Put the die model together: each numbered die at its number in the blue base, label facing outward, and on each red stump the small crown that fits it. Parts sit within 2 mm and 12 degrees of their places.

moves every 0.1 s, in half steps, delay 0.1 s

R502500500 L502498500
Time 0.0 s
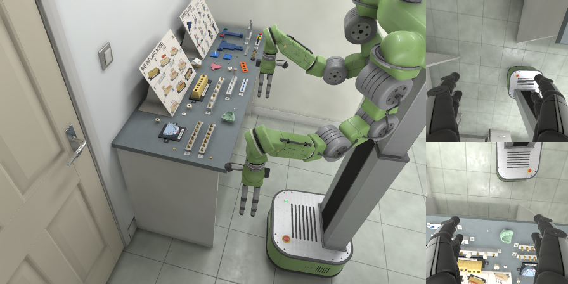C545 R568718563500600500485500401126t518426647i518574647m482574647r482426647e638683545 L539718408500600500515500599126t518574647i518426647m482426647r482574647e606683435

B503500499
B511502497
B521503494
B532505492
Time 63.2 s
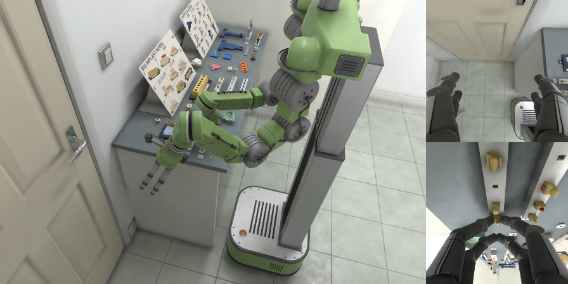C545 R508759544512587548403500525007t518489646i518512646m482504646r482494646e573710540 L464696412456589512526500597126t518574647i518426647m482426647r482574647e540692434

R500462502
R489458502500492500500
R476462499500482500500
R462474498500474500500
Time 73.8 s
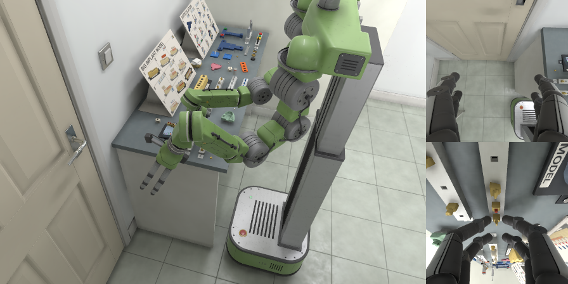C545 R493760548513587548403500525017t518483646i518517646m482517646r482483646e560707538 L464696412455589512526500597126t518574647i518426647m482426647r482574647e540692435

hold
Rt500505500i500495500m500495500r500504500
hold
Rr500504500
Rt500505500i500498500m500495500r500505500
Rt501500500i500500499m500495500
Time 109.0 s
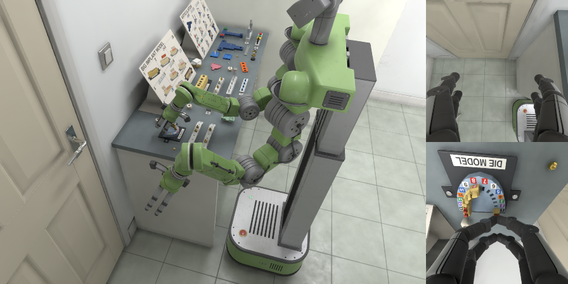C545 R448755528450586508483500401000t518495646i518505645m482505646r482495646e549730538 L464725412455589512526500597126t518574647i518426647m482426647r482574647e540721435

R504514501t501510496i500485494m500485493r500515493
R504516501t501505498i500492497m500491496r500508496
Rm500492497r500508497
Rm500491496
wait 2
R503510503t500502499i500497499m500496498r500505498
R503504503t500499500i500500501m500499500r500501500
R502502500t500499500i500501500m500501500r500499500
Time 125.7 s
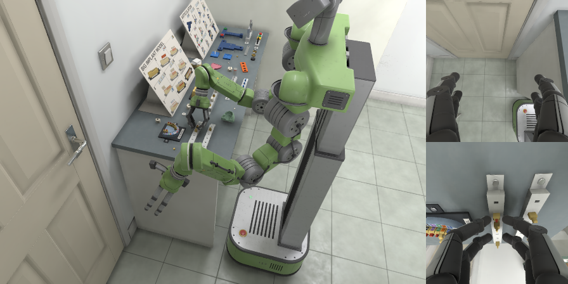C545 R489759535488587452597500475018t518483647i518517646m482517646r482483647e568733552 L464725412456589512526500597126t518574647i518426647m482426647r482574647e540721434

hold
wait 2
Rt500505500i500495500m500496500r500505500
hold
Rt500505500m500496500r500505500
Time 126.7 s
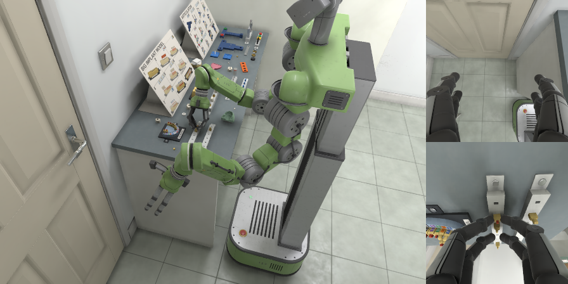C545 R490760535488587452597500474010t518488647i518514647m482511646r482490647e568733552 L464725412455589512526500597126t518574647i518426647m482426647r482574647e540721435

Rm500495500r500505500
Ri500501501m500495500
Rt500507498i500493498m500493497r500507497
Rt500512495i500485494m500486492r500515492
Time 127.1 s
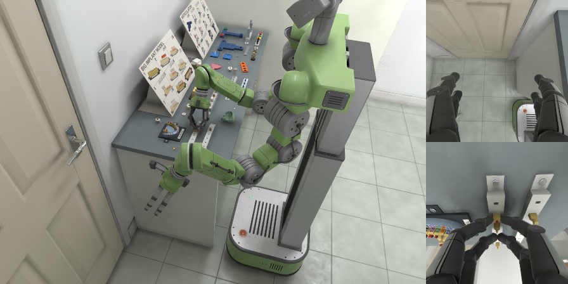C545 R489760535488587452597500474012t518486647i518514646m482507647r482494647e568733552 L464725412455589512526500597126t518574647i518426647m482426647r482574647e540721434

Rt500516493i500479491m500480489r500521488
R502494500m500481490r500520489
R502486500t500513494
R502474500
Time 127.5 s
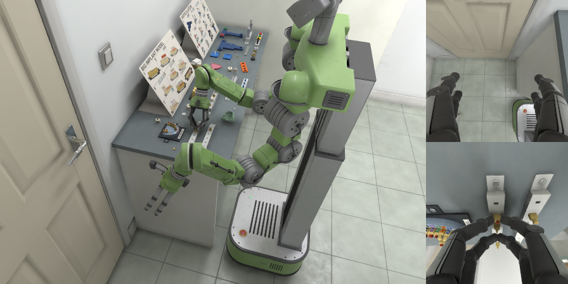C545 R489760535488587452597500474007t518490646i518512646m482506646r482495646e568733552 L464725412456589512526500597126t518574647i518426647m482426647r482574647e540721435

R502462500
R496456499500506502500
R489458495500514500500
R481468494500522500500e492492498
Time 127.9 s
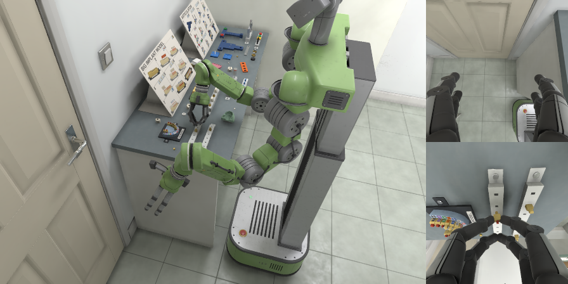C545 R489753535486587452596500473007t518490646i518512646m482506646r482495646e567731553 L464725412455589512526500597126t518574647i518426647m482426647r482574647e540721435

R474482490500530500500e493502494
R470494487500534500500
R466498486500538502500
R464498488500538502500
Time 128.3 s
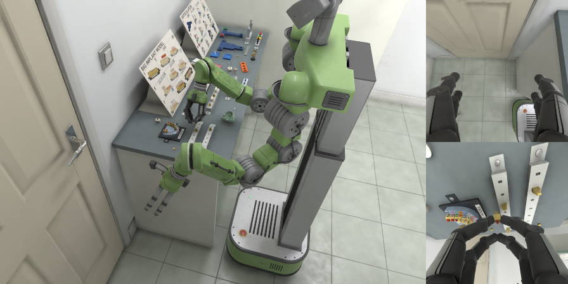C545 R483749533477587456588500452007t518490646i518512646m482506646r482495646e565732551 L464725412455589512526500597126t518574647i518426647m482426647r482574647e540721434

R466500486498540502500
R466498486500540500500
R466498488500540500500
R466498488500538500500
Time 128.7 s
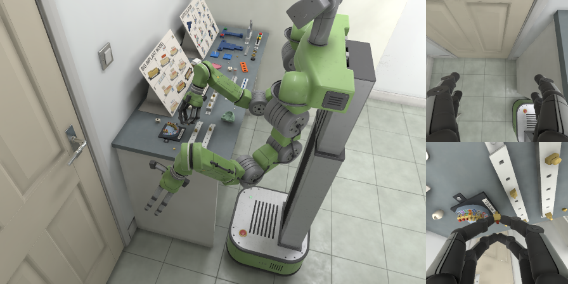C545 R475749530466587463573500432007t518490646i518512646m482506646r482495646e563733549 L464725412456589512526500597126t518574647i518426647m482426647r482574647e540721434

R468500487500538502500
R468498489500540502500
R468498489500540502500
R466498488500538500500
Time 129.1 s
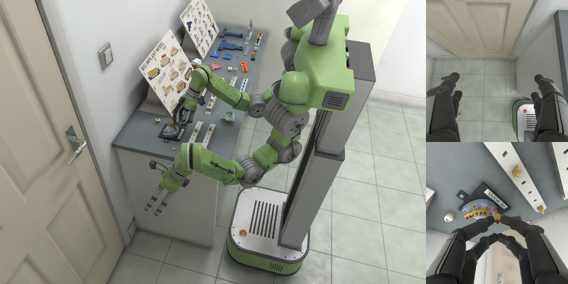C545 R468749528457587474552500415007t518490646i518512646m482506646r482495646e561734547 L464725412456589512526500597126t518574647i518426647m482426647r482574647e540721434

R468500489500538500500
R470498489500536502500
R472498490500534502500
R475498491500530500500
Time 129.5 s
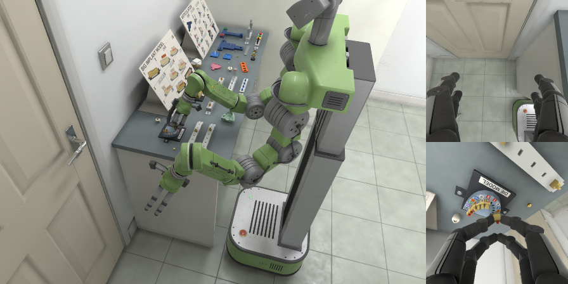C545 R460749526452587486528500404007t518490646i518512646m482506646r482495646e557733543 L464725412456589512526500597126t518574647i518426647m482426647r482574647e540721434

R479500493500526500500
R483502494500522500500
R487504495500518500500
R490506498500514502500
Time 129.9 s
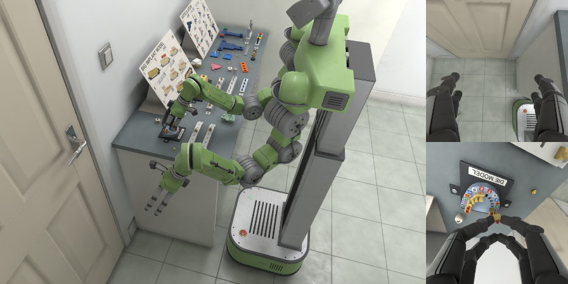C545 R455749524450587496509500400007t518490646i518512646m482506646r482495646e553732540 L464725412455589512526500597126t518574647i518426647m482426647r482574647e540721434

R494508499500508502500
R500508500500504500500
R502504500
hold
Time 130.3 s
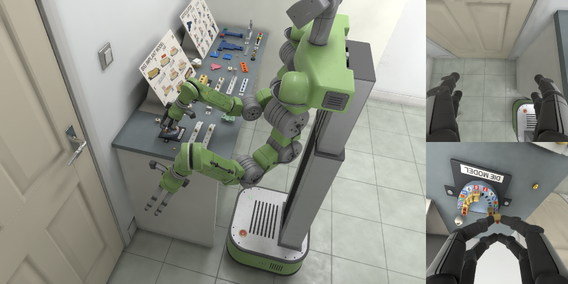C545 R453751523450587499502500400007t518490646i518512646m482506646r482495646e552732539 L464725412455589512526500597126t518574647i518426647m482426647r482574647e540721435

hold
hold
hold
R502504509492502500500
R500510516486504499500
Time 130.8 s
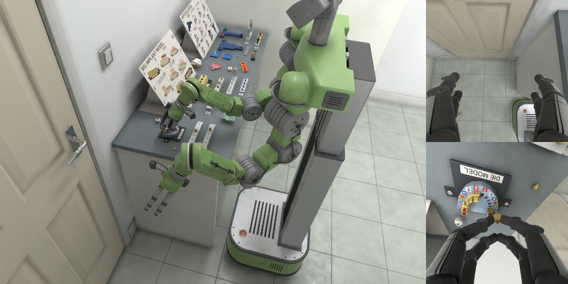C545 R453751523450587499502500400007t518490646i518512646m482506646r482495646e552732539 L464725412456589512526500597126t518574647i518426647m482426647r482574647e540721434

R500514518488502497500
R500512516
R500512510
R500510508
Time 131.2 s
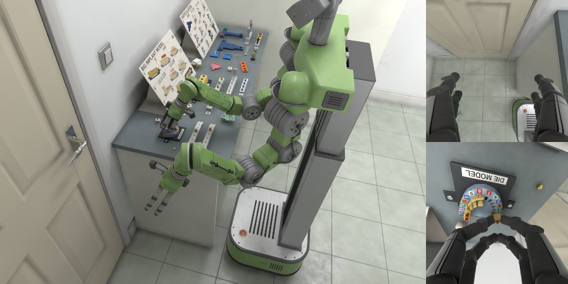C545 R453754527451587494500493400007t518490646i518512646m482506646r482495646e552733541 L464725412456589512526500597126t518574647i518426647m482426647r482574647e540721434

R499506506
R501504504
R502508502
R502512500
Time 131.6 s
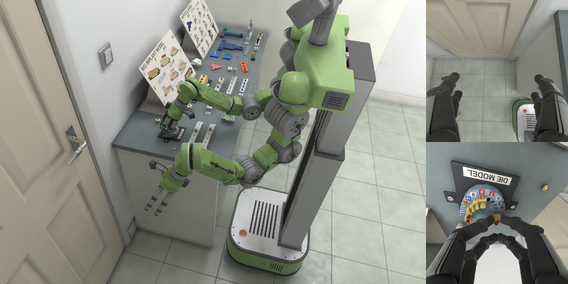C545 R453756527451587494500493400007t518490646i518512646m482506646r482495646e553734542 L464725412455589512526500597126t518574647i518426647m482426647r482574647e540721434

R502514500
R502514500
R504512501
hold
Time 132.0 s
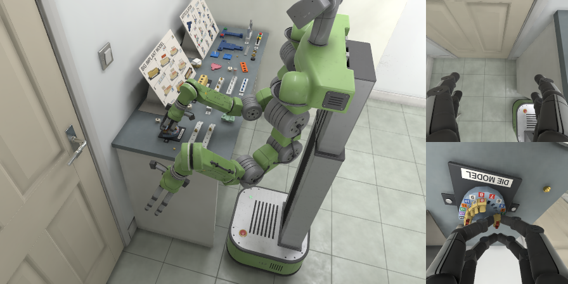C545 R452758527451587494500493400007t518490646i518512646m482506646r482495646e553734542 L464725412455589512526500597126t518574647i518426647m482426647r482574647e540721434

hold
R502500500t500510496i500485494m500486493r500515493
R502492500502500500500t500503499i500495498m500495498r500505498
R502484498506500501500t500499500i500501500m500501500r500499500
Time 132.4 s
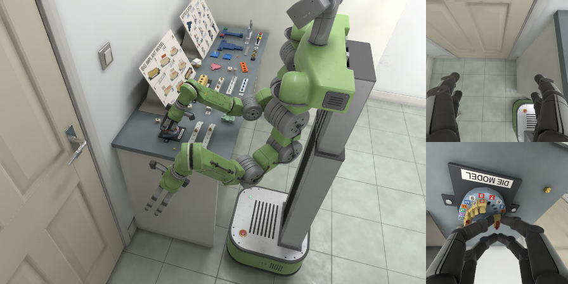C545 R453758527451587494500493400007t518489646i518513646m482506646r482495646e553734542 L464725412455589512526500597126t518574647i518426647m482426647r482574647e540721434

R502478498508498502500t500499500i500501500m500501500r500499500
R504482499t500499500i500502500m500502500r500498500
Rt500496500i500505500m500506500r500494500
Ri500504500m500507500r500492500
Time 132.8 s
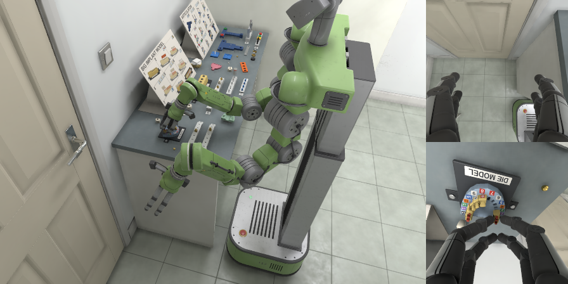C545 R453755527451587497501497400010t518488647i518514646m482508646r482493647e553733541 L464725412455589512526500597126t518574647i518426647m482426647r482574647e540721434

Ri500501500
Rt500503500i500498500m500497500r500504500
R502492500504500501500t500505500i500496500r500505500
R502488498506500501500i500496500
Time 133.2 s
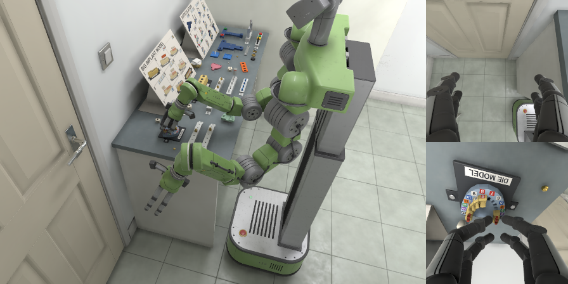C545 R453755527451587497501497400013t518487646i518516646m482512646r482488647e553733541 L464725412456589512526500597126t518574647i518426647m482426647r482574647e540721434

R502488498t500505500i500496500m500495500r500506499
R502494500502500500500t500505500i500496500m500495500r500505500
Ri500496500
R502502500t500504500i500496500m500496500
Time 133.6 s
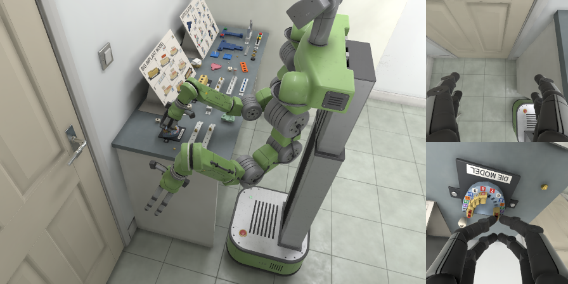C545 R453753527450587500501500400002t518493646i518511646m482507647r482494647e552733540 L464725412455589512526500597126t518574647i518426647m482426647r482574647e540721434

R504508501i500496500
R504510501i500496500
R502512502i500495500
R502514502t500506497i500492496m500489494r500512494
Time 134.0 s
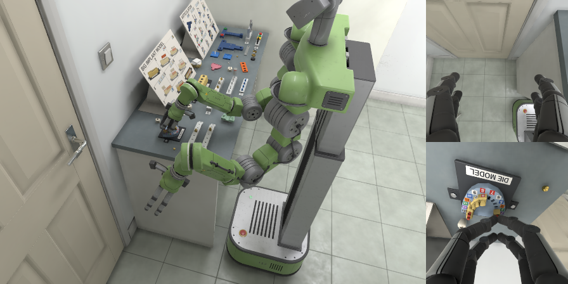C545 R453754527450587499501500400000t518495647i518508647m482507648r482493648e553733540 L464725412455589512526500597126t518574647i518426647m482426647r482574647e540721434

R502514500m500489495r500512495
R504514501
hold
R502514500
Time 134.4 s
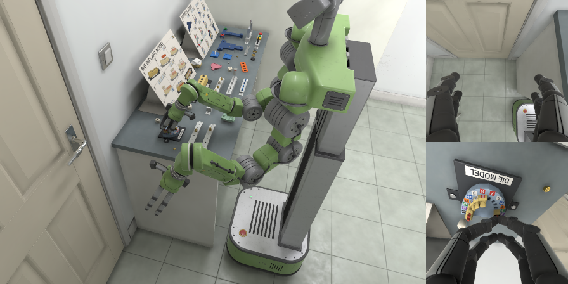C545 R453755527450586500501500400000t517497645i518508646m482506647r482495647e553734540 L464725412455589512526500597126t518574647i518426647m482426647r482574647e540721434

hold
hold
R502508500i500493497r500510495
R504502501t501500500i500497499m500495497r500505497
R502498500t501492501i500504500m500504499r500496499
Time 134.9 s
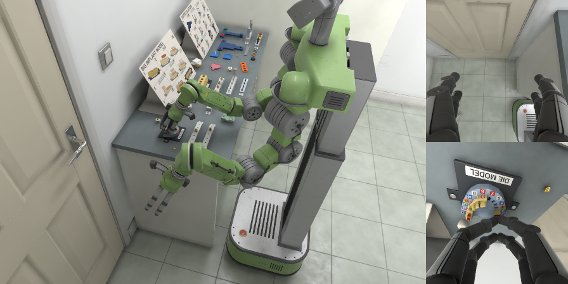C545 R453755527450587500501500400000t517497645i518508646m482506647r482495647e553733540 L464725412455589512526500597126t518574647i518426647m482426647r482574647e540721434

R504494501t501487501i500509500m500510499r500489499
R506486501500498502500t501487501i500510501m500510500
R510476502500494502500i500507501
R520478502500486502500t500497500
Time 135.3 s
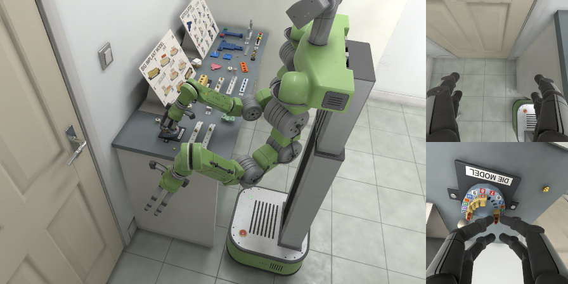C545 R453754527450587499502500400013t518485646i518514646m482513646r482487646e553733540 L464725412456589512526500597126t518574647i518426647m482426647r482574647e540721434

R528484504500480500500
R538492504500474500500t500501500
R544496505500468500500
R550498507500464500500
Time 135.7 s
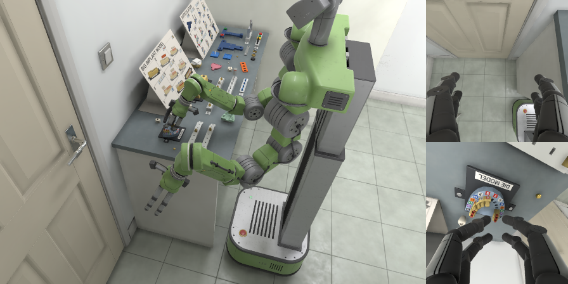C545 R458751527450586493515500401018t519482647i518517647m482517647r482484646e556734542 L464725412456589512526500597126t518574647i518426647m482426647r482574647e540721434

R554498506500462500500
R556498506500460500500
R556500506500460500500
R556500506500460498500
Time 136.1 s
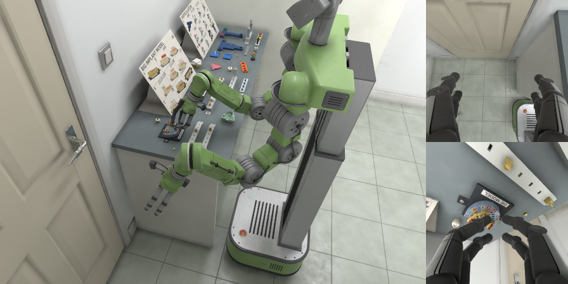C545 R469750528454586480540500408018t519483647i518517647m482517647r482484646e564736545 L464725412456589512526500597126t518574647i518426647m482426647r482574647e540721434

R558500508500460498500
R558500508500460498500
R558500507500460500500
R556500506498458500500
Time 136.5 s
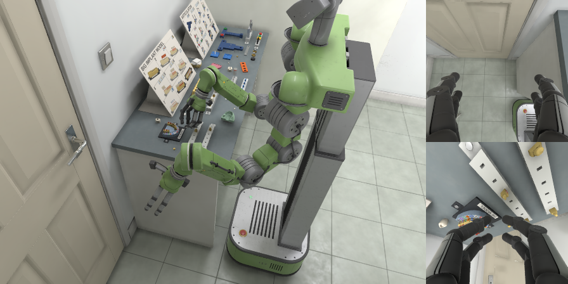C545 R480751529461587468564501423018t519483647i518517647m482517647r482484646e570737548 L464725412456589512526500597126t518574647i518426647m482426647r482574647e540721434

R558500507500458500500
R556500506500460498500
R556500506500460498500
R554500508500462498500
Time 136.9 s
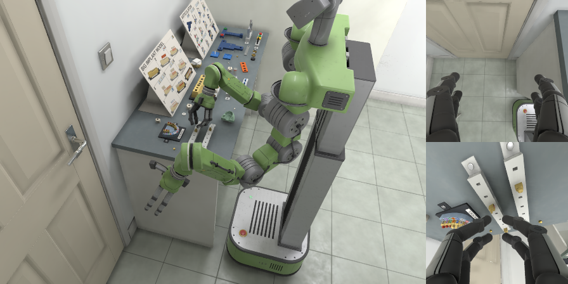C545 R492751529472586458584501445018t519483647i518517647m482517647r482484646e576736549 L464725412456589512526500597126t518574647i518426647m482426647r482574647e540721434

R550502507500464500500
R544508505500470500500
R536520504500474500500
R524530503500484500500
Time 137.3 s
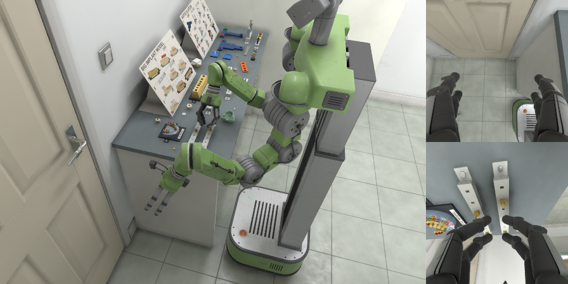C545 R502751531483587453594501467018t519483647i518517647m482517647r482484646e580733550 L464725412455589512526500597126t518574647i518426647m482426647r482574647e540721434

R512538503
R504534501
R502524502
R500512500
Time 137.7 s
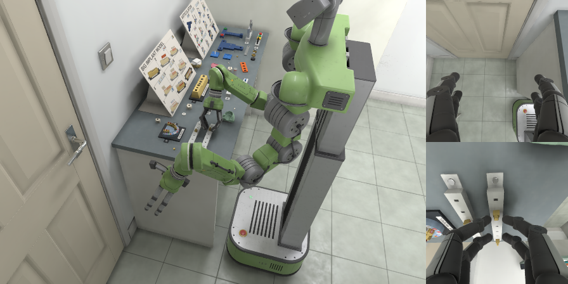C545 R505758531487586452597500474018t519483647i518517647m482517647r482484646e583735549 L464725412456589512526500597126t518574647i518426647m482426647r482574647e540721434

R502504500
hold
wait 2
Rt500505500i500495500m500495500r500504500
hold
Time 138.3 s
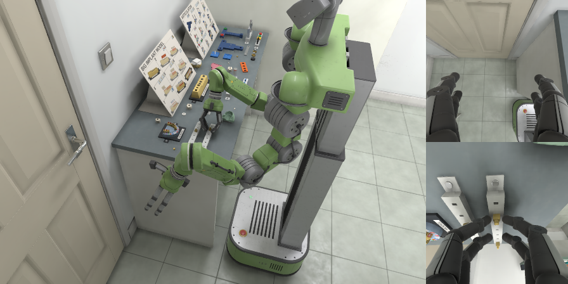C545 R505760531487587452597500474018t519483647i518517647m482517647r482484646e584736549 L464725412455589512526500597126t518574647i518426647m482426647r482574647e540721434

Rt500505500i500495500m500495500r500504500
Rt500505500i500495500m500494500r500504500
Rt499500500i500499500m500494500r500504501
Rr500504500
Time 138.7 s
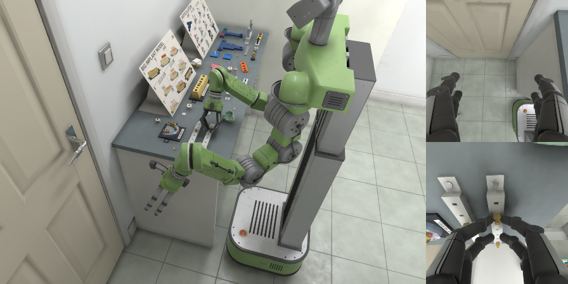C545 R505760531487587452597500474010t519488647i518514647m482511647r482488646e584736549 L464725412455589512526500597126t518574647i518426647m482426647r482574647e540721434

Rt500499499m500495500r500505500
Rr500506499
Rt500506498i500491497m500493497r500507497
Rt500512495i500483493m500486492r500513493
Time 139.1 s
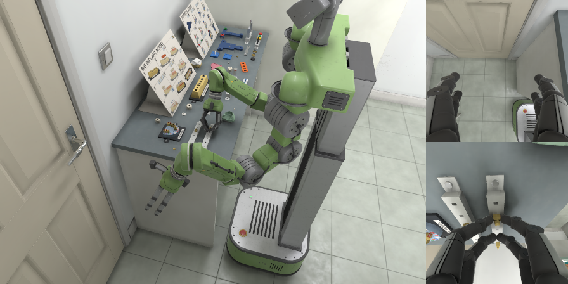C545 R505760531487587452597500474011t518487647i518514647m482506647r482493647e584736549 L464725412455589512526500597126t518574647i518426647m482426647r482574647e540721434

Rt500515493i500477489m500480488r500518489
Rt500513494m500482489r500518490
R500494502i500477489m500482490
R500486502t500512495r500517491
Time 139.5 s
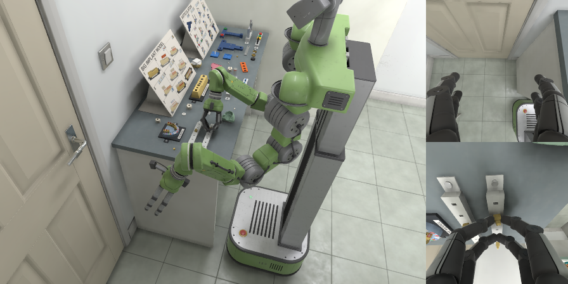C545 R505760531487587452597500474007t518490646i518513647m482504646r482494645e584736549 L464725412455589512526500597126t518574647i518426647m482426647r482574647e540721434

R502472500
R502462500
R494458499500504500500
R480460496500514500500
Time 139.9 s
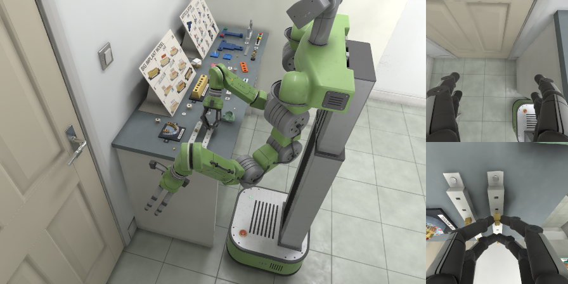C545 R505755531486587452597501474007t518489646i518512647m482504646r482494645e583733550 L464725412456589512526500597126t518574647i518426647m482426647r482574647e540721434

R468468495500524500500
R459482493500530500500
R451494491500534500500
R447498490500538500500
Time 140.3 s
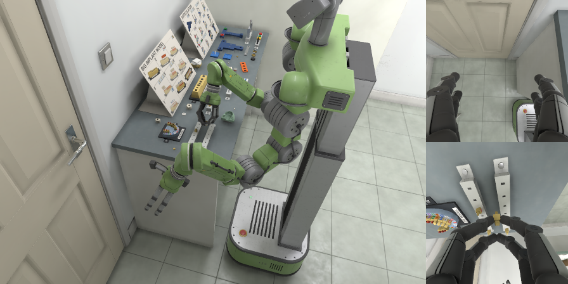C545 R497749530479587455591500457007t518489646i518512647m482504646r482494645e576734550 L464725412455589512526500597126t518574647i518426647m482426647r482574647e540721434

R447498490500540502500
R447498490500540502500
R447498490500540502500e475504492
R446500492500540500500e475498491
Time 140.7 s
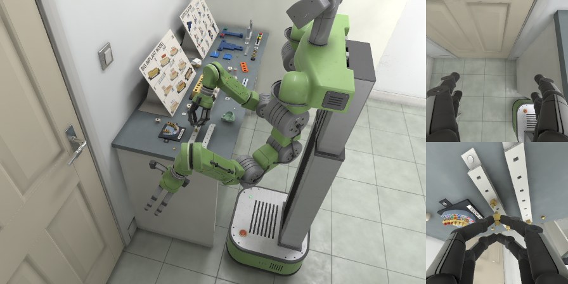C545 R487749528469587462578500437007t518489646i518512647m482504646r482494645e571736549 L464725412455589512526500597126t518574647i518426647m482426647r482574647e540721434

R449500491500540500500
R449498491500540502500
R447498490500538502500t500514493i500480490
R446498492500538502500
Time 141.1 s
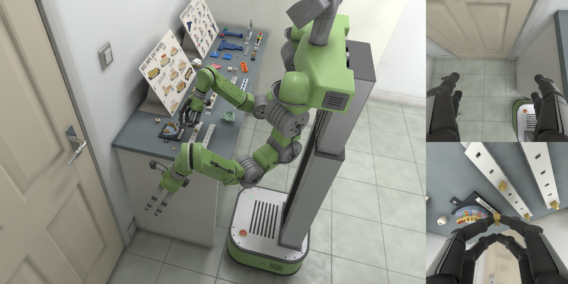C545 R475749526459587472557500418007t518489646i518512647m482504646r482494645e566736546 L464725412455589512526500597126t518574647i518426647m482426647r482574647e540721434

R450498493500538502500
R456498495500536502500
R460498493500530502500
R466498495500526500500
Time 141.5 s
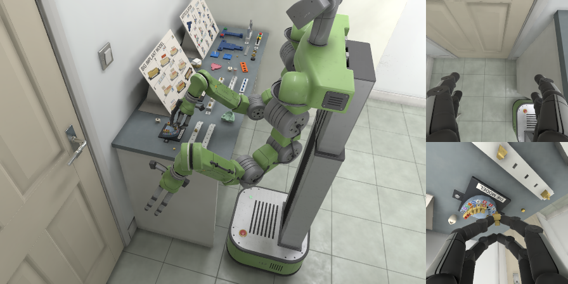C545 R464749524453587483534500406007t518489646i518512647m482504646r482494645e559735543 L464725412455589512526500597126t518574647i518426647m482426647r482574647e540721434

R472502496500522500500
R478502497500518502500
R484506499500514502500
R492510500500508500500
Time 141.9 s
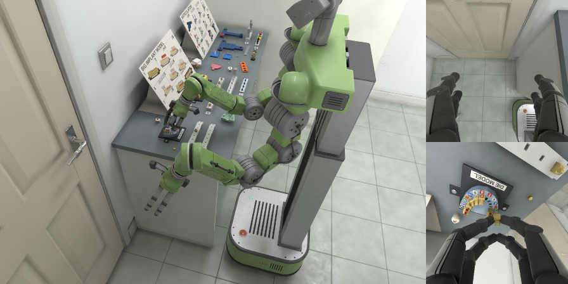C545 R458749523451587491518500402007t518489646i518512647m482504646r482494645e555733541 L464725412455589512526500597126t518574647i518426647m482426647r482574647e540721434

R496508501500504500500
hold
R502500500
hold
